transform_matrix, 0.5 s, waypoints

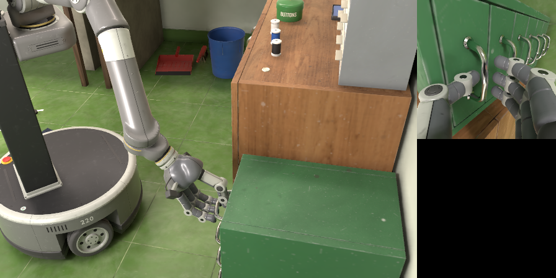R 277 -785 32, 48 -49 -73, -51 52 -68, 21, tips 0 -24 175, 30 21 178, 0 21 178, -30 21 178. Camera -132 -1508 859, 38 71 -59, 86 -50 -5
matrix: -0.713 -0.512 0.480 0.277 -0.702 0.522 -0.485 -0.785 -0.002 -0.683 -0.731 0.032; gripper: 0.021; thumb: 0.000 -0.024 0.175; index: 0.030 0.021 0.178; middle: 0.000 0.021 0.178; ring: -0.030 0.021 0.178

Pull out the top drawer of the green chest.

matrix: -0.713 -0.511 0.480 0.280 -0.701 0.522 -0.487 -0.787 -0.002 -0.684 -0.730 0.030; gripper: 0.013; thumb: 0.000 -0.025 0.176; index: 0.030 0.011 0.178; middle: 0.000 0.011 0.178; ring: -0.030 0.011 0.178
